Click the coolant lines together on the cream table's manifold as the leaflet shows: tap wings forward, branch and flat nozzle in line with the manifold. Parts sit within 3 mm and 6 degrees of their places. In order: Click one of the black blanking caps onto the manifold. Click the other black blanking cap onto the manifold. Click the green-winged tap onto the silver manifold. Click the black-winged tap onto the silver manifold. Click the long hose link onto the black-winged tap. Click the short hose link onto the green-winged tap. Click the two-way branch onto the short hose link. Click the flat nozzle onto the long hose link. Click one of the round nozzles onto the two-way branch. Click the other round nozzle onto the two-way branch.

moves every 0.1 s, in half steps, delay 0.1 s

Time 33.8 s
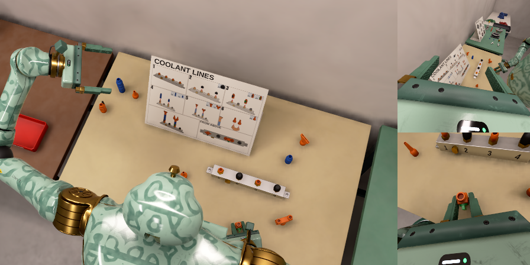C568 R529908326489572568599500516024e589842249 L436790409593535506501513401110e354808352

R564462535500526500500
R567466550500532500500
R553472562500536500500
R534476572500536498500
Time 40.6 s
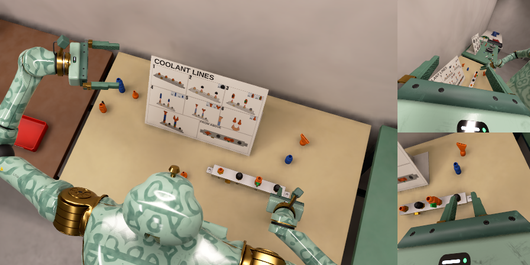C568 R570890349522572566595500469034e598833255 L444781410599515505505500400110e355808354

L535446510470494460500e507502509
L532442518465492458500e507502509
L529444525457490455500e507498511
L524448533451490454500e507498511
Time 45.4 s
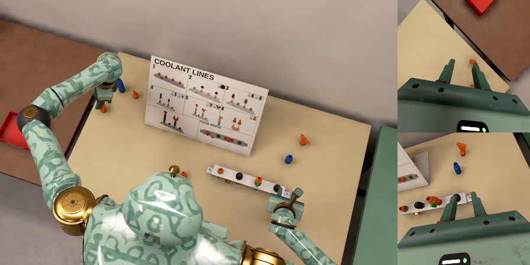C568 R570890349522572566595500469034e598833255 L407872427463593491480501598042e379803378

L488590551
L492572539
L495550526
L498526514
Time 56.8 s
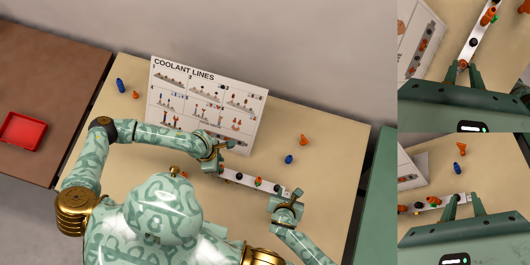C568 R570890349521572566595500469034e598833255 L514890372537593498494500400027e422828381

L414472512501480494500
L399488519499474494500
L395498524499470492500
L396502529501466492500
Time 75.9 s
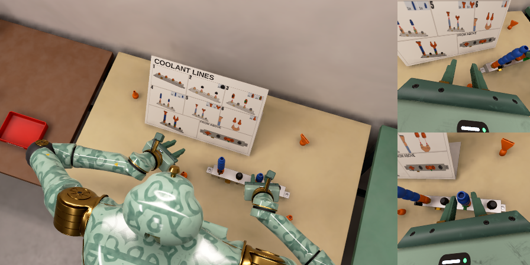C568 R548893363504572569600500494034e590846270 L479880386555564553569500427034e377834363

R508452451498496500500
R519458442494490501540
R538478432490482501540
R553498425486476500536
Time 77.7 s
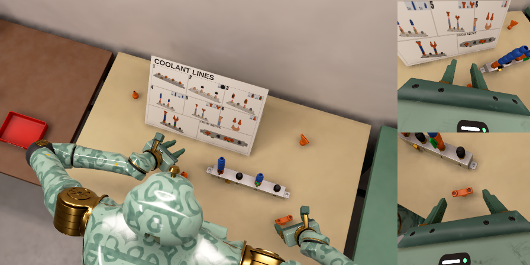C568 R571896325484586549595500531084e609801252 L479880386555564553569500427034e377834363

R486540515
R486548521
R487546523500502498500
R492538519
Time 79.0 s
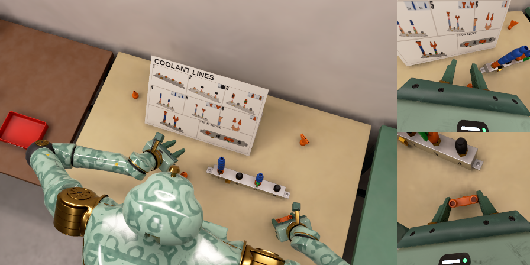C568 R568909330485586549595500530059e606817255 L479880386555564553569500427034e377834363

R500500500500500500490
R500498500500500500490
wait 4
R502472502
R503442508500502500500
R509418527500512500500
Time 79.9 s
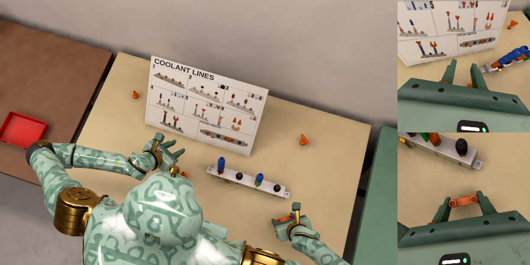C568 R568905331485586549595499530059e607813255 L479880386555564553569500427034e377834363

R511408546500520500500
R514402558500528500500
R511404566500532500500
R502410571500536500500
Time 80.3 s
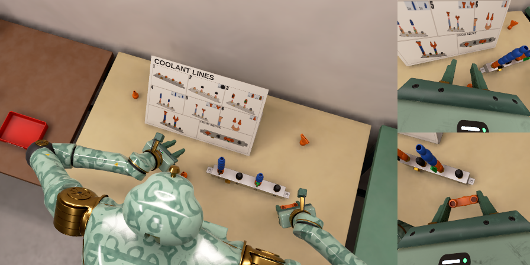C568 R570886341493586551599500514059e608809257 L479880386555564553569500427034e377834363

R491418578500538500500
R475434582500538500500
R458452586500538500500
R439480580500534498500
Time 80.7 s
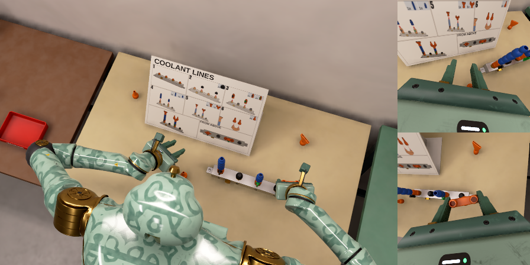C568 R568872354505586551600500491059e607819268 L479880386555564553569500427034e377834363

R428502570500528498500
R434516549500520498500
R452518529500512498500
R475512511
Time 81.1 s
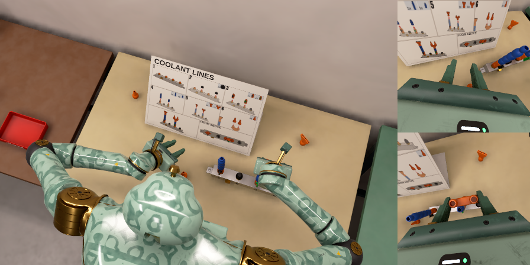C568 R555871369516586548596499471059e596837291 L479881386555565553569500427034e377834363

hold
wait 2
R500500500
hold
hold
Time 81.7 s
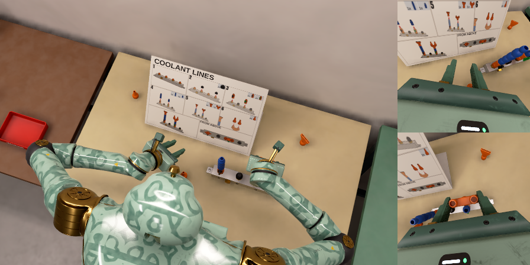C568 R552872370517586548595499469059e593839294 L479880386555564553569500427034e377834363

hold
R490504481
R480510464502502502500
R480518464
R487526476500500500500e492516481
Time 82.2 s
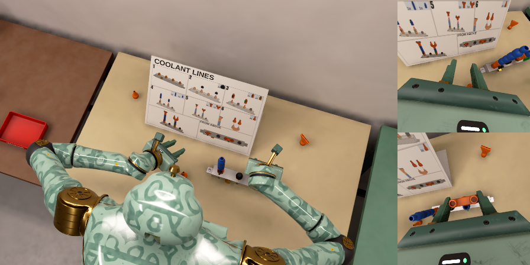C568 R550873367517586549595499468059e593840292 L479881386555564553569500427034e377834363

R493528489e492516485
R498526496
R500524498
R500522500
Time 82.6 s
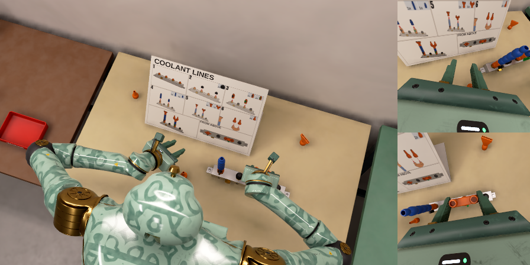C568 R548879364517586548595499468059e592843289 L479881386555565553569500427034e377834363

R500522500
R500526500
hold
hold
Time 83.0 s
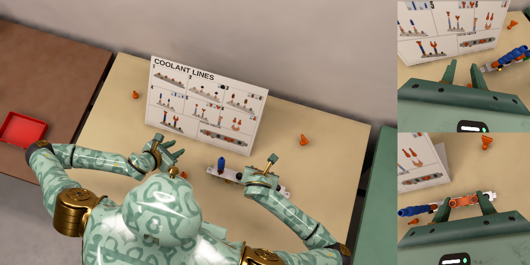C568 R548880364517585550595499468059e591843288 L479880386556564553569500427034e377834363

R500514498
R500504498
R500496498
R500492498
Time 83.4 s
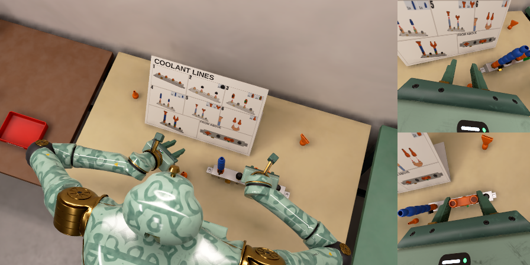C568 R548880364517586549595499468059e592843288 L479881386555565553569500427034e377834363

hold
R498490498
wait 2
R500494498500500500510
R498496498
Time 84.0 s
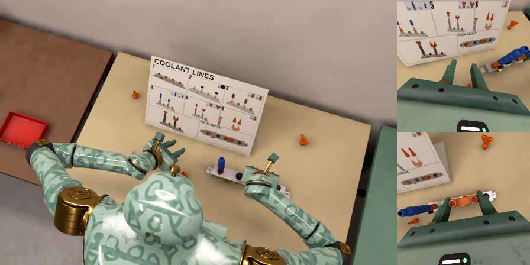C568 R548880364517586549595499468059e592843289 L479880386555565553569500427034e377834363

hold
R500502498
hold
hold
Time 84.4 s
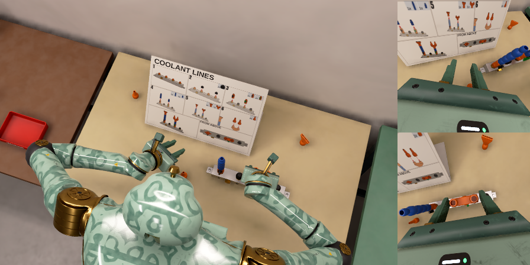C568 R548879364517586549595499468069e592843289 L479880386555564553569500427034e377834363

hold
hold
R495478489
R492454481
R498436484500504500500
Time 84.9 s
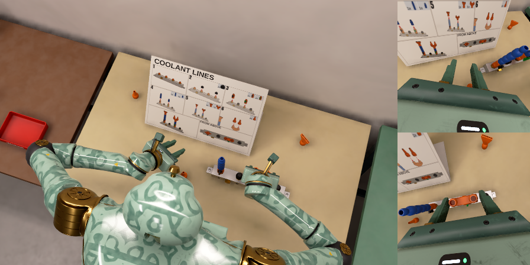C568 R548876362517586549595499468069e592842289 L479880386555564553569500427034e377834363

R509434495500508500500
R530442521502512500500
R551458548502518498500
R565486564504524498500
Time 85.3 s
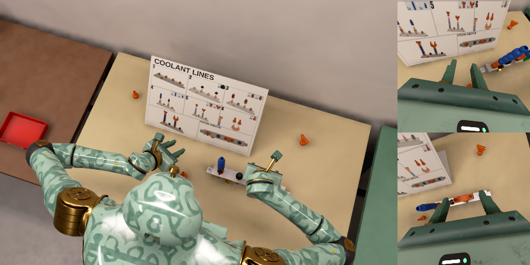C568 R550865362519585549593500464069e594839293 L479880386556564553569500427034e377834363

R571512570504526498500
R571536568506530497500
R567550564507532495500
R564560560507532495500
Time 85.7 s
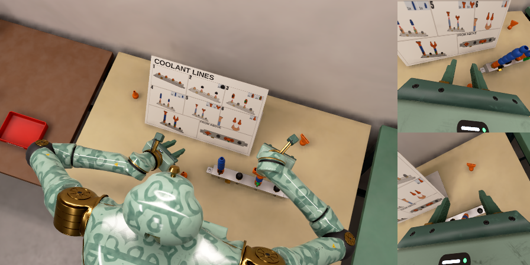C568 R566868378531583546583500444069e592838298 L479880386555564553569500427034e377834363

R562564559507530495500
R558570555507530495500
R554572552507528495500
R553574548505524494500
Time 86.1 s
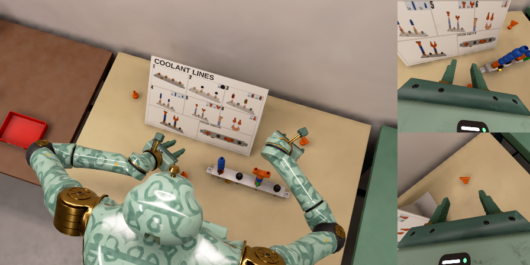C568 R579882391543581540568500427069e585842305 L479880386555564553569500427034e377834363

R547570546504520496500
R536554534504514496500
R524538523502508498500
R511520511
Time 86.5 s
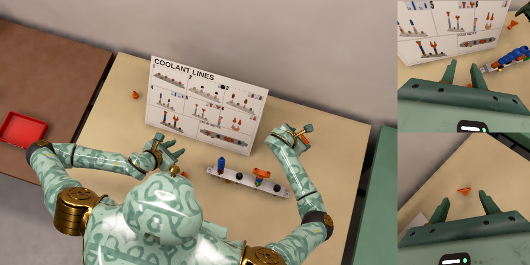C568 R587894399550579535558500419069e580843311 L479880386555565553569500427034e377834363

hold
R500500500
hold
hold
hold
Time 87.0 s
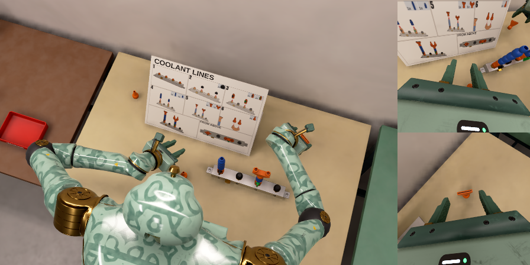C568 R589897401550579535557500418069e579843312 L479880386555564553569500427034e377834363

hold
R508518503500502500500
R517536508
R523542513
R523540515
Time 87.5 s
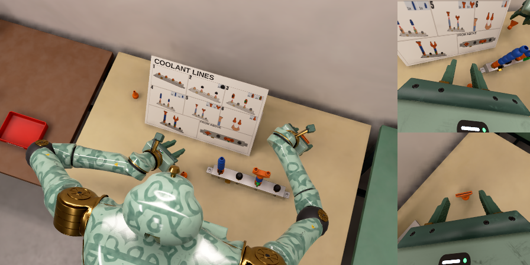C568 R591901402551579534556500417069e578843313 L479880386555564553569500427034e377834363

R521532510
R513522508
R508510505
hold
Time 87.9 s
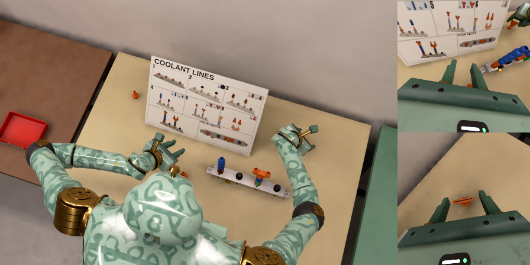C568 R595908404551579535556500417069e575842317 L479880386555564553569500427034e377834363

hold
R500498500500500498460
R500498498500500498460
R500500500500500500460
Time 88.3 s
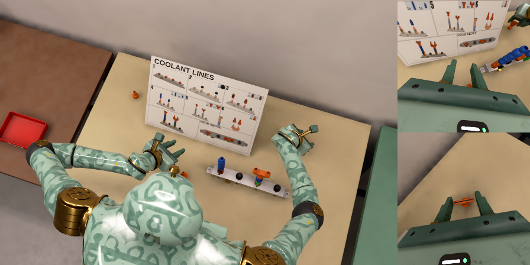C568 R595908405551579535556500417043e575842317 L479880386555564553569500427034e377834363

R500500500500500500490
R500500500500500500490
R500500498500500500490
hold
hold
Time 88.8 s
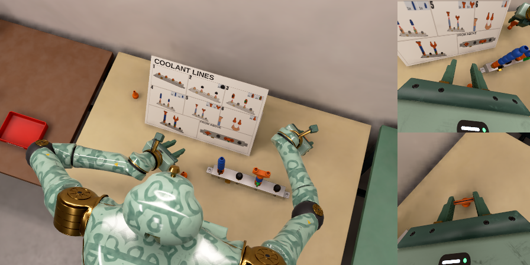C568 R595908405551579535556500417043e575843317 L479880386555564553569500427034e377834363

hold
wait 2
R498474500
R494446495
R485420486500496500500
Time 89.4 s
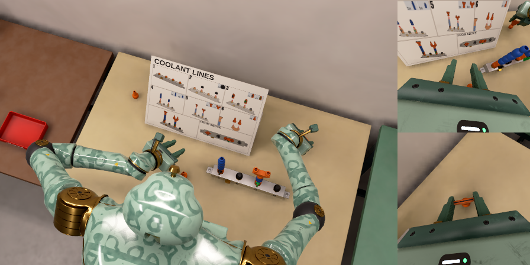C568 R595904404551579535557500418043e576842316 L479881386555564553569500427034e377834363

R473408475500490500500
R465400468500486500500
R462402465500484500500
R456404465500482500500
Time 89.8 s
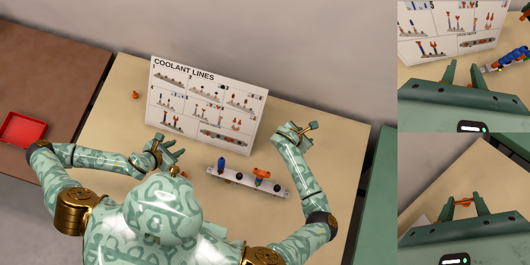C568 R588883398547578540564500423043e585840308 L479880386556564553569500427034e377834363

R452404464498482500500
R448406464498480500500
R442410465500478500500
R433416466500476500500
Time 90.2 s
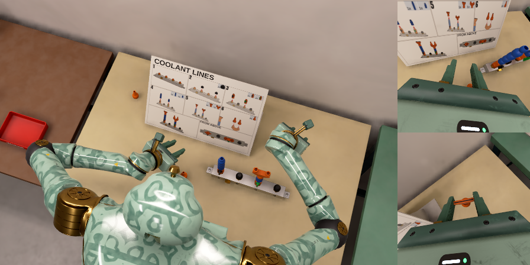C568 R577864390541578547575500434043e590837304 L479880386556564553569500427034e377834363

R425422465498476500500
R417432467498478500500
R407446469500478500500
R396466472500478502500
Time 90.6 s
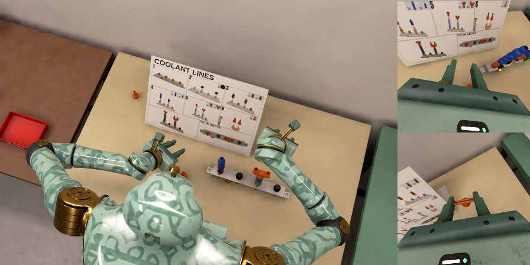C568 R562851384534578552584500446043e590835306 L479880386555564553569500427034e377834363

R390486478498478502500
R389508483498478500500
R390528490500480500500
R398544495500484500500
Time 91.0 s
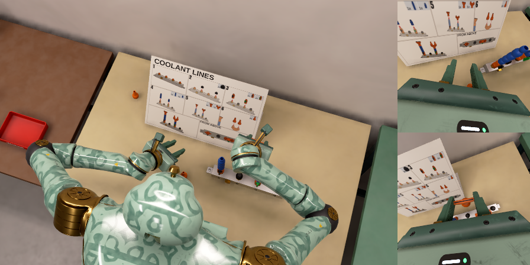C568 R540850380526578556591499459043e583836314 L479880386555564553569500427034e377834363

R409550500500486500500e442540514
R432546500500490502500
R454534501502492502500
R478518500
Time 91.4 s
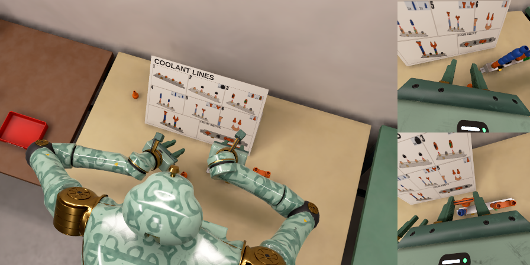C568 R522860380520579559595500468043e571844318 L479880386555564553569500427034e377834363

hold
hold
R500498500
hold
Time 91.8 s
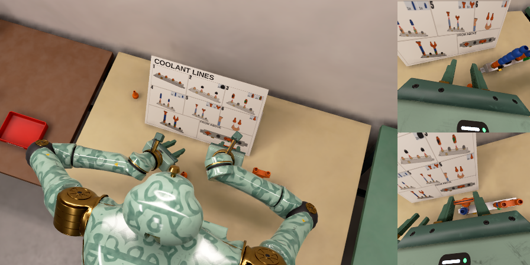C568 R521861379519578559595500469043e571845318 L479880386555564553569500427034e377834363

hold
hold
R483504486
R466512476
R466520478
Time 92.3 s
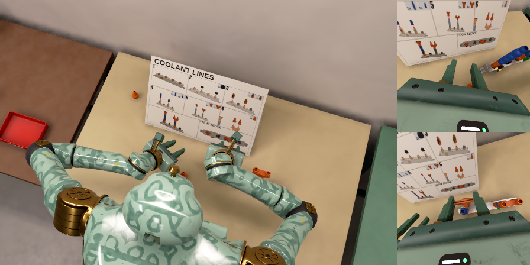C568 R519862378519578559595500469043e568846318 L479880386555564553569500427034e377834363

R479526488
R493528493
R498528496
R500524498
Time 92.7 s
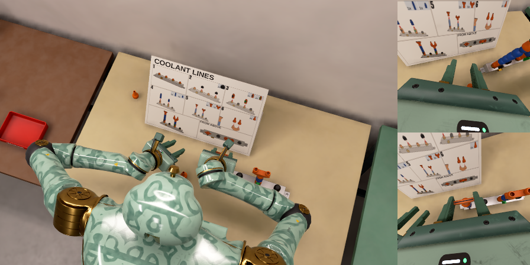C568 R515866376520578559595500469043e567848317 L479880386555564553569500427034e377834363

R500522500
R500524500
R500528500496500500500
hold
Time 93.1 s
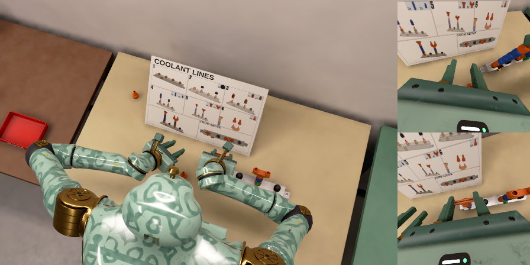C568 R515868376520577560595500468043e568848316 L479880386556564553569500427034e377833363

hold
R500516498
R500506498
R500498498
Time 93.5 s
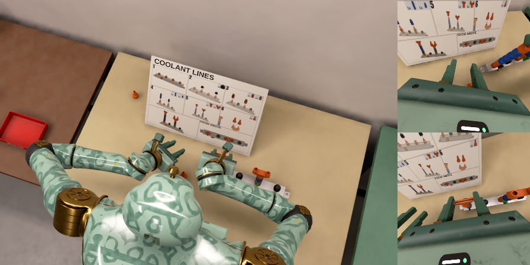C568 R515868376520577560595500468043e568848316 L479881386556564553569500427034e377834363

R500494498
R500492498
hold
hold
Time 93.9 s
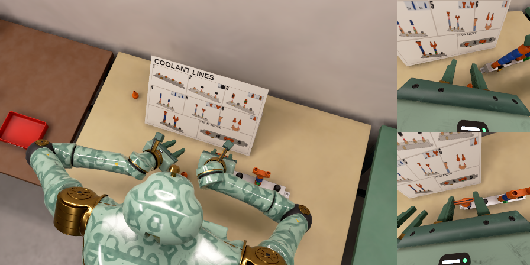C568 R515868376520579559595500468043e567848316 L479880386555565553569500427034e377834363

R498494498500500500510
R498496498
R498502496
hold
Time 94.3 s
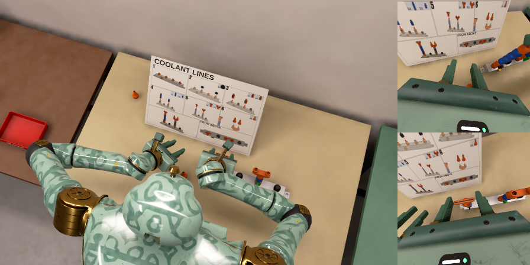C568 R515868375519578559595500468053e567848316 L479880386555564553569500427034e377833363

hold
hold
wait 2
R495480487 L473492503500498500515
R495458475 L445486508500496500500
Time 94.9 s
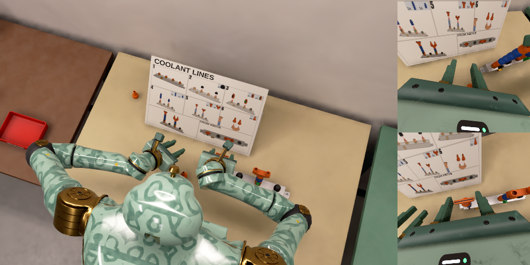C568 R515868375520579559595500468053e567848316 L479880386555564553569500427034e377833363

R504448480 L418482515500492500500
R520450498502500498500 L401480525500488500500
R547458525 L395484536500484500500
R571466546504500498500 L398494547500482500500
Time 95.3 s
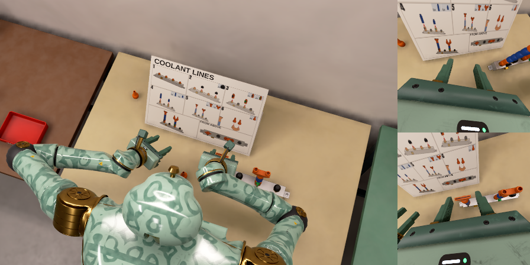C568 R517858373519578560595500469053e567848317 L460877390552565556574500432049e360820356

R588472554504500498500e567460492 L405504558502480500500
R595476553506500497500 L412514569502480500500
R600480543508500497500 L421524578500480500500
R603482534508498497500 L434534585500480500500
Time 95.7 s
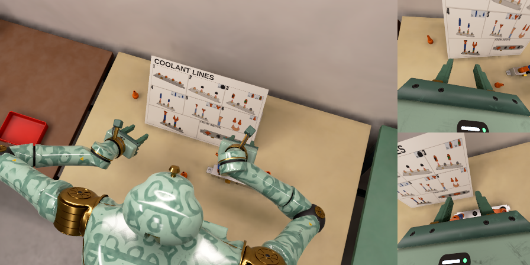C568 R533853383521576561595499469053e578842315 L443878401544564562581500442049e354813351

R608488520508498499500 L449542591500478500500
R610492508508498499500 L461548592500478500500
R609498494508500497500 L473552594502480500500
R606504484508500497500e552474411 L483556593502482500500
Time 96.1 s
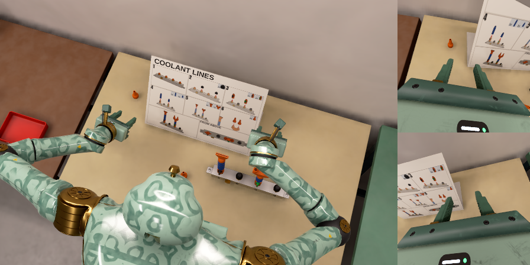C568 R558850388521572566595500470053e595832300 L431888423534564569590499456049e359818355

R604508471508500497500 L492558588500484500500e554542540
R603512461508498497500 L497554582500486500500
R598516451506498497500 L503544565500490502500
R591520446506500499500 L503530543500494502500
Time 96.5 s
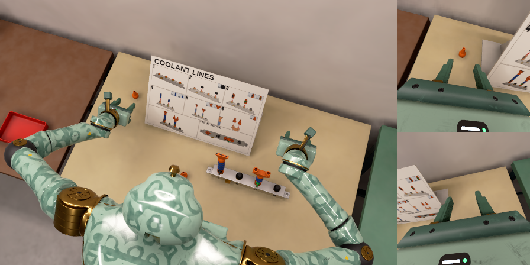C568 R578852383522568570595500470053e603827284 L429899439527564572594499465049e367824361

R583520441506500499500 L504514521
R577520440
R558518450504498498500
R538512466
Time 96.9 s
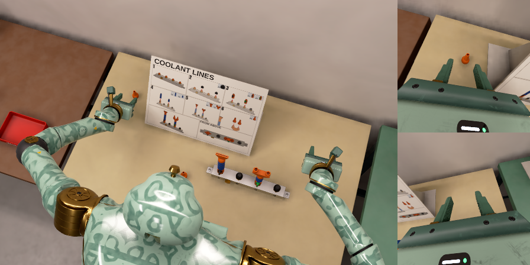C568 R596856371523565572596499470053e609813264 L430903445525564572595500468049e372827364

R518506482 L500502500
hold
hold
R500500500
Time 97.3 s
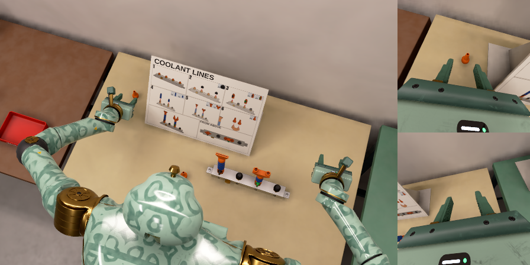C568 R601858367522564573596499471053e609806259 L430903445525565572595500468049e372827364

hold
hold
L511514511
L519530524
L522538533
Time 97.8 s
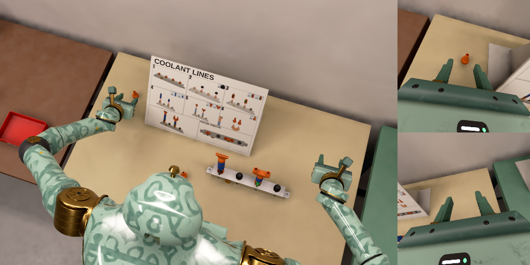C568 R601858367523564573596499471053e609806259 L431905447525565572595500468049e373828364

L518536534
L513528530
L508518521
L503508512
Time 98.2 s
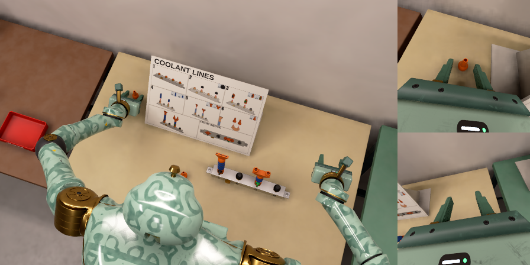C568 R601858367523564573596499471053e609806259 L435913454525565572595500467049e385834368

L502502504
hold
L500500498500498500460
L498500498500498500460
